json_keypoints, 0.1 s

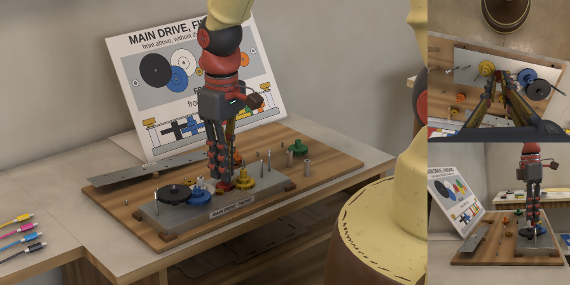R 519 -131 79, 0 0 -100, 6 100 0, 11. Camera -222 885 732, 54 -72 -43, -81 -59 -3
{"arm": {"points": [519.7, -131.3, 198.6, 518.4, -146.6, 78.6, 520.2, -115.4, 78.7]}}

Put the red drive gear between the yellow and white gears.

{"arm": {"points": [519.6, -131.3, 197.3, 518.0, -151.7, 77.3, 520.5, -110.4, 77.3]}}
